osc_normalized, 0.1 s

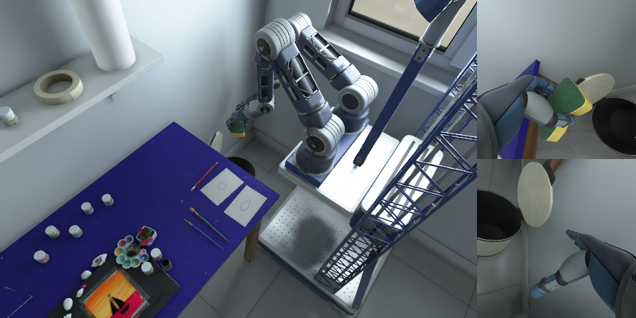R 669 -106 608, -5 -5 -100, 71 70 -7, 81, tips 13 -11 103, 22 120 82, 4 129 86, -15 122 82. L 586 136 748, 5 1 -100, -87 -50 -5, 44, tips 13 -9 105, 17 -65 105, 3 -65 105, -11 -62 102. Camera 2 882 1796, 36 -47 -81, -77 -64 3

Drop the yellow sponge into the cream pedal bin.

[0.000, 0.000, 0.000, 0.000, 0.000, 0.000, -1.00, 0.000, 0.000, 0.000, 0.000, 0.000, 0.000, 0.000, 0.000, 0.000, 0.000, 0.000, 0.000, -0.024, -0.049, -0.135, -0.011, -0.001, -0.035, 0.30, 0.000, 0.000, 0.000, 0.000, 0.000, 0.000, 0.000, 0.000, 0.000, 0.000, 0.000, 0.000]
